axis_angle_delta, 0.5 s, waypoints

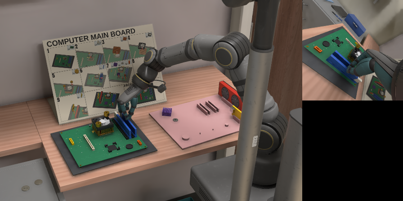R 419 303 929, 0 0 -100, 0 100 0, 0, tips 13 34 105, 15 42 105, 6 38 54. Base. Camera -859 780 1831, 78 -34 -52, -40 -92 1

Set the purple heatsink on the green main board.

position: -0.1 0.0 1.1; rotation: -0.50 0.77 0.40 0.2; thumb: 0.0 0.7 -0.3; index: 0.1 -0.7 -0.3; middle: 0.0 0.0 0.0
base: 0.0 0.0 0.0
